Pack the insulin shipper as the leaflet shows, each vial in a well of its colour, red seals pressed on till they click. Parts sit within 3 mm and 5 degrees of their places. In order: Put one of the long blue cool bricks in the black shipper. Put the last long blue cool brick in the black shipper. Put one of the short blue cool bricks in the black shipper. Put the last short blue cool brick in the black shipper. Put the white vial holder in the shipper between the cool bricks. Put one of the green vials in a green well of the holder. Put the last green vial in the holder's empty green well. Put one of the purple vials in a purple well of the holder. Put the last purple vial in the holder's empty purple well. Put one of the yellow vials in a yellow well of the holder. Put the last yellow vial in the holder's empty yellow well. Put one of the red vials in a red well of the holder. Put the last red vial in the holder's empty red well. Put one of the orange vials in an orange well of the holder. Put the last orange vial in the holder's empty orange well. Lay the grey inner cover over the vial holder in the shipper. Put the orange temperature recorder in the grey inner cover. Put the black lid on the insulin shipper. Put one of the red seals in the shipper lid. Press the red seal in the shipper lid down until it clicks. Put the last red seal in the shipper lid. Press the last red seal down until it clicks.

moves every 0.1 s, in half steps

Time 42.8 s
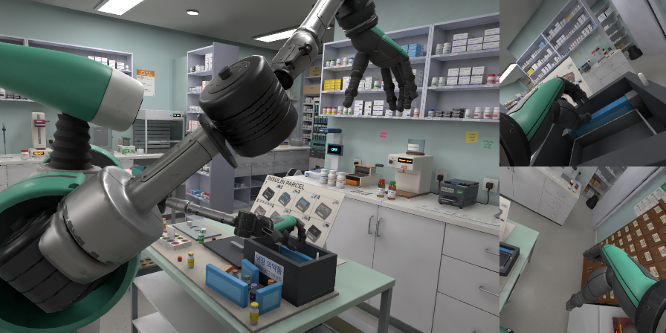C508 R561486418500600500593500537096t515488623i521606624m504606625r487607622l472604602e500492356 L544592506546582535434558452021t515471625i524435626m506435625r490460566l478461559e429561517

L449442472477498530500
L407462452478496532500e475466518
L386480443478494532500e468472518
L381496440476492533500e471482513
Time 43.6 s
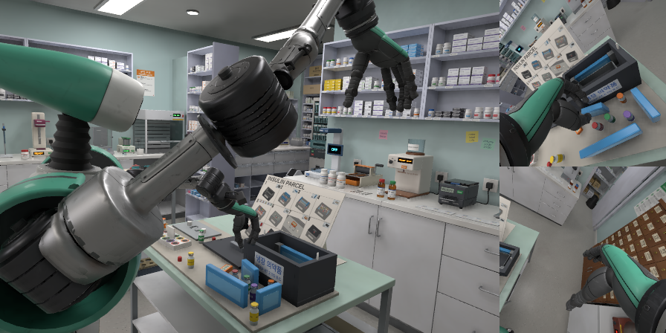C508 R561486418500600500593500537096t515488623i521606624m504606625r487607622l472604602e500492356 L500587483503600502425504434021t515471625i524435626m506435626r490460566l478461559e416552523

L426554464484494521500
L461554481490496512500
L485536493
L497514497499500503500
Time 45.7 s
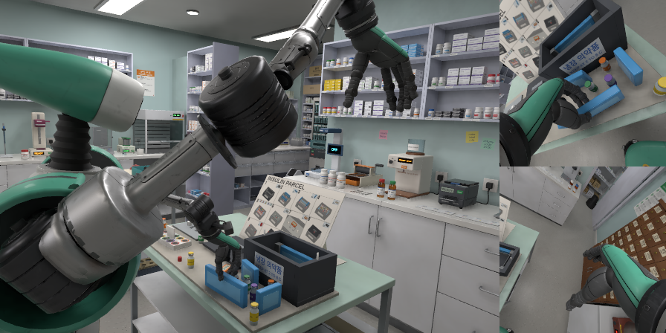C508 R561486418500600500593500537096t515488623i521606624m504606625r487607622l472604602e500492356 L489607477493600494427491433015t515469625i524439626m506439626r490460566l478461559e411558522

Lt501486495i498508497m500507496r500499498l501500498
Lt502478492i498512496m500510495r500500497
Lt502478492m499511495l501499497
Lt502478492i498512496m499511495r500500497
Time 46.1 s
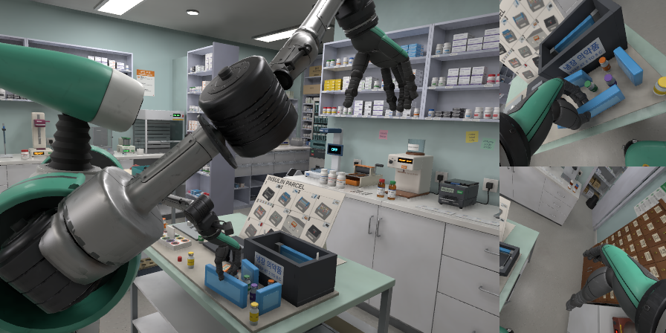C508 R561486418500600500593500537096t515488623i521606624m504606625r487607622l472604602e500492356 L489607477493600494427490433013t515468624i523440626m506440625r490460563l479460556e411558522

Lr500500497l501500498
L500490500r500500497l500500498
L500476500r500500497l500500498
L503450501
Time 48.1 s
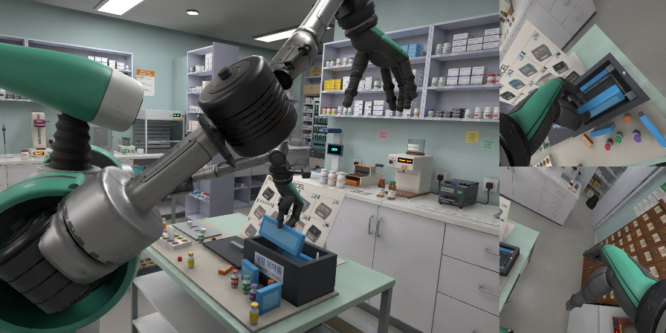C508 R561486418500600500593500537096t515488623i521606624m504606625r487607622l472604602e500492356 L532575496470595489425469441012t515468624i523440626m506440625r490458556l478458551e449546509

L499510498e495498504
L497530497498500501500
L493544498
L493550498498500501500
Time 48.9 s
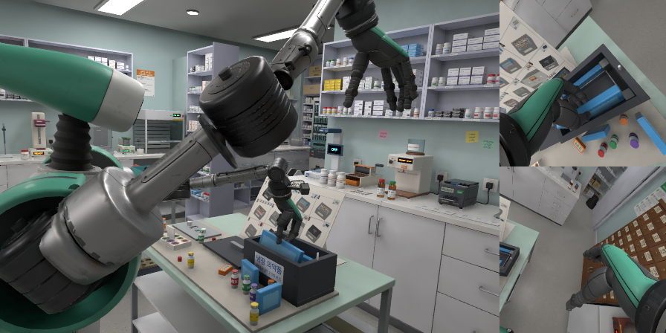C508 R561486418500600500593500537096t515488623i521606624m504606625r487607622l472604602e500492356 L531588494469594484425466443012t515468624i523440626m506440625r490458556l478458551e447551510

L495522508488500496500
L495526508489500498500
L496524506
L496518501
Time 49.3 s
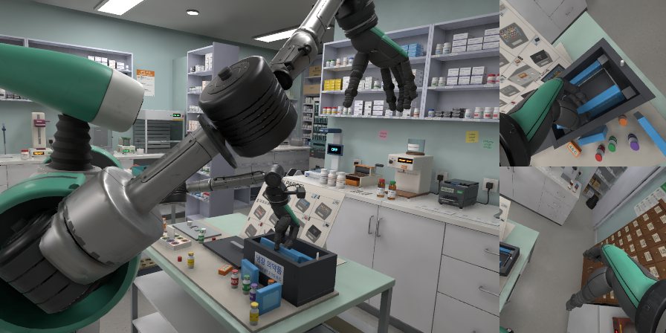C508 R561486418500600500593500537096t515488623i521606624m504606625r487607622l472604602e500492356 L530593496470593478425463445012t515468624i523440626m506440625r490458556l478458551e444554511

L497512499
L497510499
L498506501
hold
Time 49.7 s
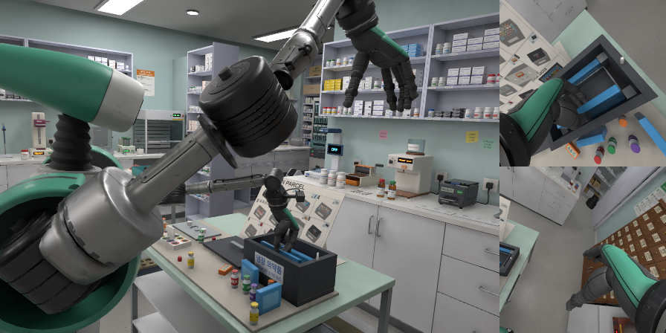C508 R561486418500600500593500537096t515488623i521606624m504606625r487607622l472604602e500492356 L530595495470593478425463445012t515468624i523440626m506440625r490458556l478458551e443555512

hold
hold
L499498498495500504500t501489497i500506498m500506498
L500496500493500509500t501500500i500501500m500501500
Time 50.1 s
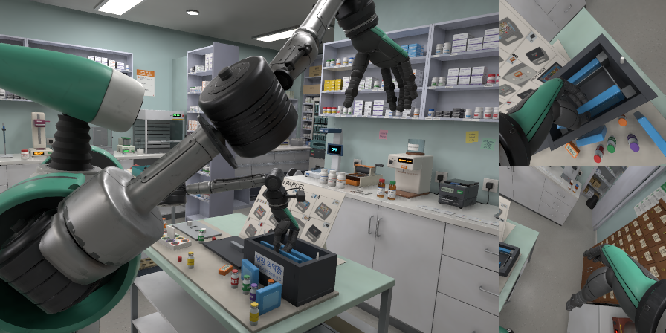C508 R561486418500600500593500537096t515488623i521606624m504606625r487607622l472604602e500492356 L530596495468592476426460446013t515468624i524440626m506440625r490458556l478458551e443555511

L503494501488500519500t500501500i500499500m500499500
L504494500484500525500t500501500i499498500m500498500
L499492498482500526500t500501499i499498499m500498499
L493494494485500523500i500496500m500497500r500500501l500500501
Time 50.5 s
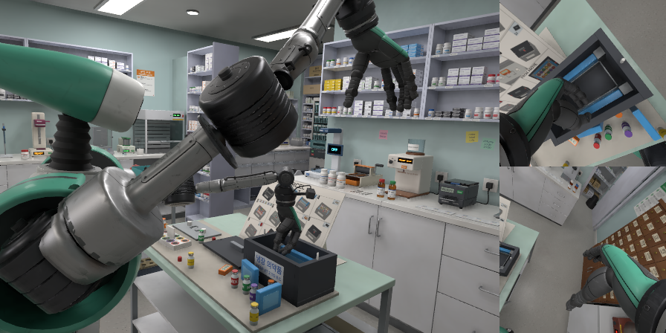C508 R561486418500600500593500537096t515488623i521606624m504606625r487607622l472604602e500492356 L529594495453581466435442452017t515470624i523438625m506437625r490458556l478458551e451553506

L494496496490500512500t500501500i501497500r500501502
Lr500502506l501503503
L498498501500500500500r500500504l500501503
Lr500500503l501503504
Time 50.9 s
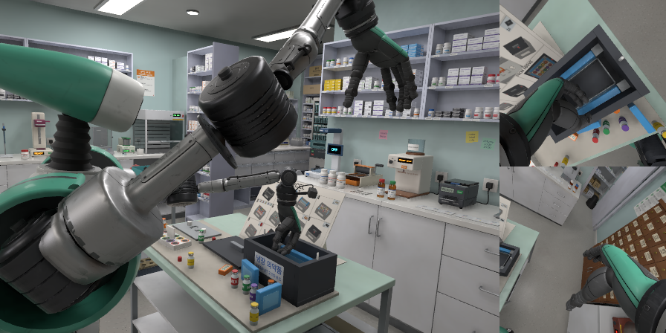C508 R561486418500600500593500537096t515488623i521606624m504606625r487607622l472604602e500492356 L528593494450578463437438454020t515471624i524435625m506435625r490459561l478460555e453552505

L500494500504500499500r500500502l501501505
L503468501510500488500r500500502
L504442500517504477500r500500502e476478526
L498434484514520475500r500500502
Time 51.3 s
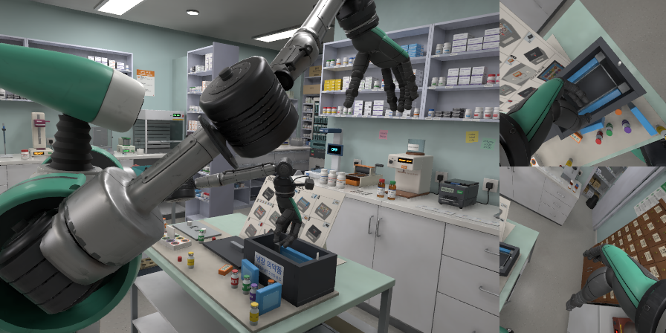C508 R561486418500600500593500537096t515488623i521606624m504606625r487607622l472604602e500492356 L529586495458586472429450451020t515471624i524435625m506435626r490459564l479461559e450550507

L489444466510540481500r500500502
L486468456509550484500
L486492452506554483500r500501501
L486506452504556481500
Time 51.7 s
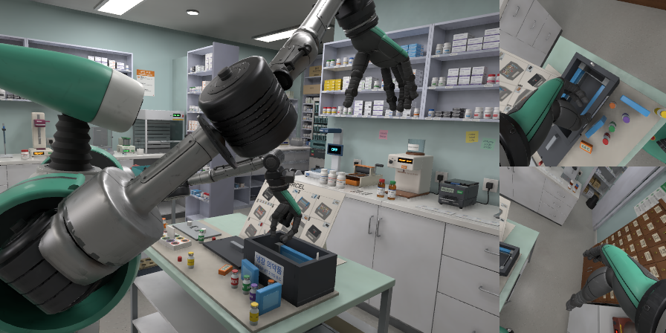C508 R561486418500600500593500537096t515488623i521606624m504606625r487607622l472604602e500492356 L527580485464593492409463480020t515471624i524435625m506435626r490460566l479461559e445550511

L484512453503556480500
L482514453501556480500
L480514454497556480500
L483514455495556481500
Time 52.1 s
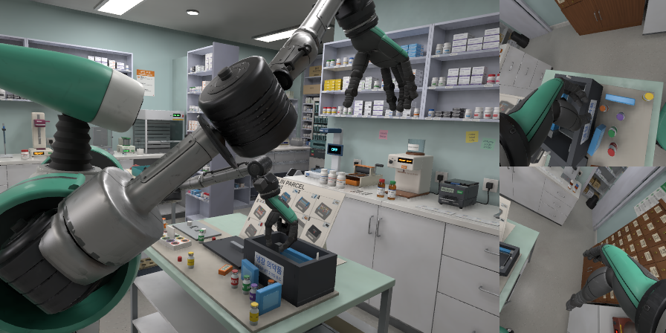C508 R561486418500600500593500537096t515488623i521606624m504606625r487607622l472604602e500492356 L524584476478598505405478520020t515471624i524435625m506435626r490460566l479461559e439554514

L483516455493556481500e468514512
L484516457491554482500
L482518458489554483500
L482528460487554483500
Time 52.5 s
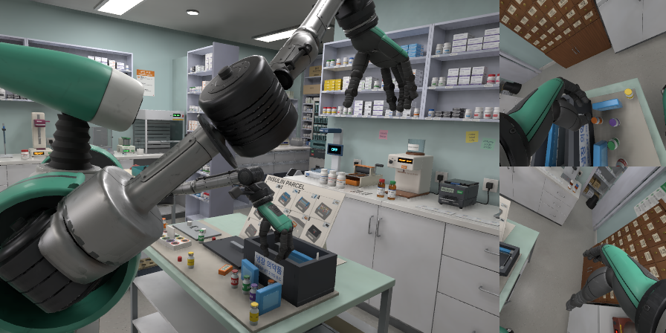C508 R561486418500600500593500537096t515488623i521606624m504606625r487607622l472604602e500492356 L521588466494600504419493559020t515471624i524435625m506435626r490460566l479461559e433558516

L485534461488552485500
L489540472489540489500
L493542481492526495500
L497528493495512498500
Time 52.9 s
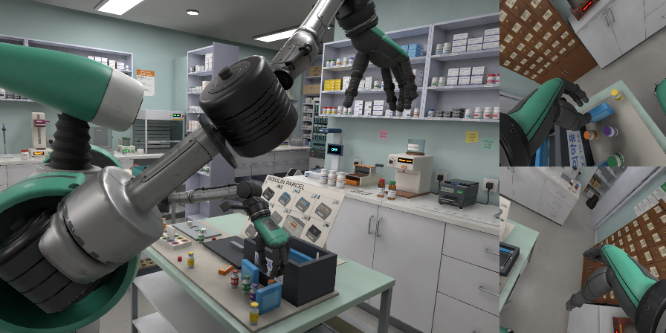C508 R561486418500600500593500537096t515488623i521606624m504606625r487607622l472604602e500492356 L519596460501600497437503578020t515471624i524435625m506435626r490460566l479461559e430564515

L499510496
hold
hold
L499526503t500503500i500498500m500497500
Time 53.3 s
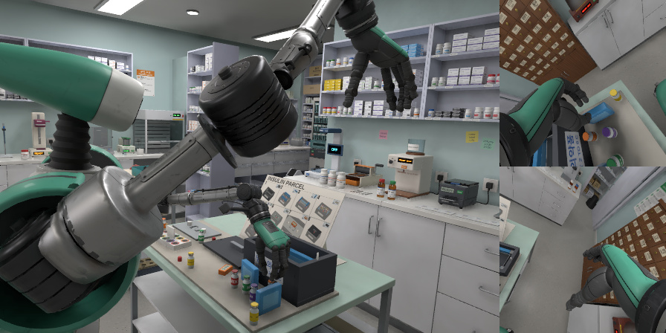C508 R561486418500600500593500537096t515488623i521606624m504606625r487607622l472604602e500492356 L519597460502600497438504578020t515471624i524435625m506435626r490460566l479461559e430564515

L499552503t500504500i500497500m500496500
L498552501
L500534500
L500516500502500499500
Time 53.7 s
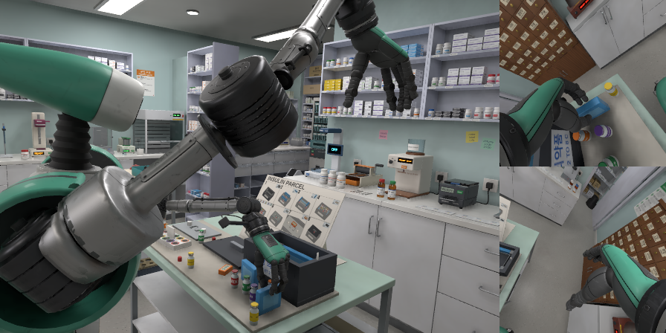C508 R561486418500600500593500537096t515488623i521606624m504606625r487607622l472604602e500492356 L519607460502600497437503578028t515475624i524432626m506432626r490460566l479461559e428568514

hold
hold
hold
Lt500497500i500503500m500503500
Lt500491500i500509500m500509500
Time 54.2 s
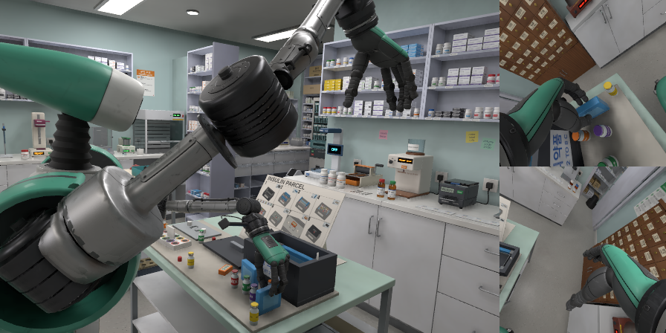C508 R561486418500600500593500537096t515488623i521606624m504606625r487607622l472604602e500492356 L519607460502600497438503578025t515473624i524433626m506433626r490460566l479461559e428568514

Lt500498500i500501500m500501500
L500500500t501492498i499504499m500504498r500499499l500499499
Lt501486496i499507498m500507497r500500497l500500498
Lt502481494i499511497m500510496r500500497l501500497
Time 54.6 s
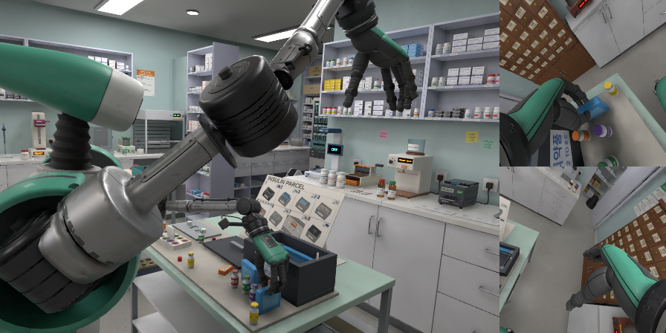C508 R561486418500600500593500537096t515488623i521606624m504606625r487607622l472604602e500492356 L519607460502600497437503578013t515467623i524438625m506438625r490460564l479461558e428568514

Lr500500497l501500497
Lr500500497
L500496500i498508497r500500497l501500498
L500484500r500500497l500500498
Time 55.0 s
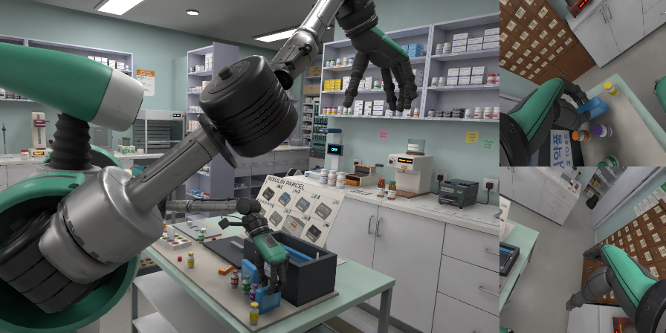C508 R561486418500600500593500537096t515488623i521606624m504606625r487607622l472604602e500492356 L519607460502600497438503578013t515467623i524439625m507438624r490460561l479461555e428568514

L500464500l500500498
L500426500r500499497l500499498
L501388502e519458510
L507370508499500498500
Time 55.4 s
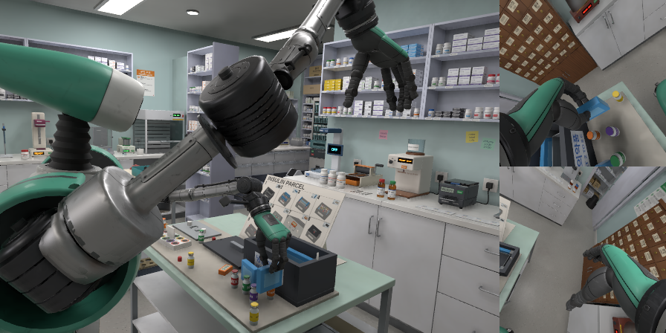C508 R561486418500600500593500537096t515488623i521606624m504606625r487607622l472604602e500492356 L519588461502600498438503578013t515466623i523439625m507438624r490459558l479460552e430563516

L520374520497502493500r500499499l500499499
L547398544496504484500
L571432569493506475500
L586470585490506469500r499499499l500499499
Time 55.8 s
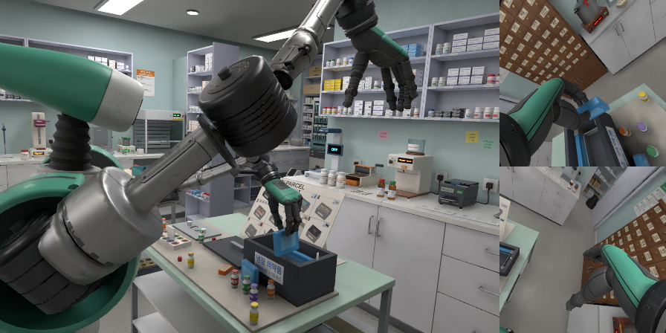C508 R561486418500600500593500537096t515488623i521606624m504606625r487607622l472604602e500492356 L531569472516598493442515580013t515466623i523439625m507438624r490459557l479459552e436556515

L587500587492506469500
L565528565495504476500
L538542539496502484500
L517530517
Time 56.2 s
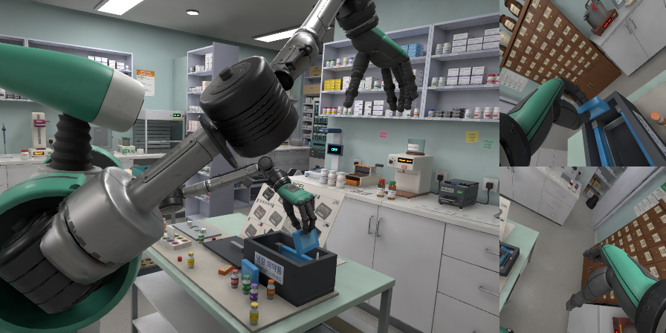C508 R561486418500600500593500537096t515488623i521606624m504606625r487607622l472604602e500492356 L544575484530595488447527580013t515466623i523439625m507438624r490458556l478458551e440560512

hold
hold
hold
L501522497499500496500e493506503
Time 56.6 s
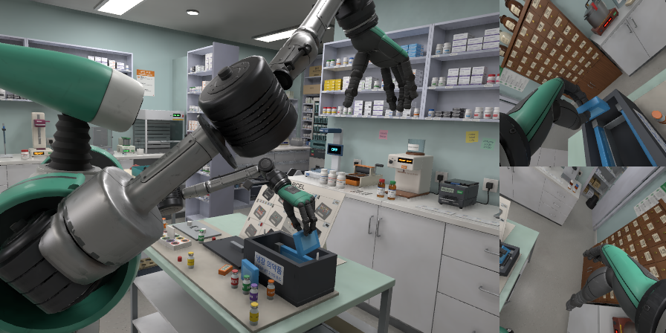C508 R561486418500600500593500537096t515488623i521606624m504606625r487607622l472604602e500492356 L545576484531594488447528580013t515466623i523439625m507438624r490458556l478458551e440561511

L503544497498500494500
L505554496496500495500
L505548496496500495500
L500530496496502495500
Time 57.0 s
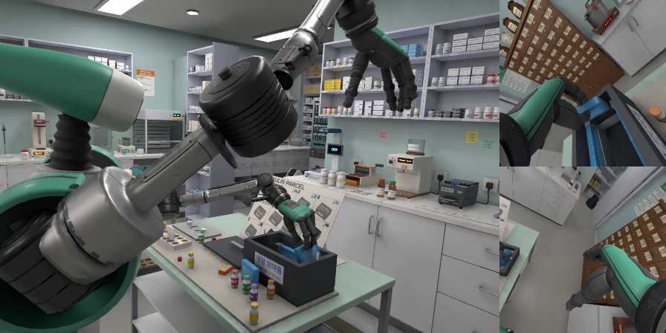C508 R561486418500600500593500537096t515488623i521606624m504606625r487607622l472604602e500492356 L546587483535593485448532580013t515466623i523439625m507438624r490458556l478458551e438565511

L494512496495502498500
L501510504486500509500
L511516511479500519500
L514524510481500518500
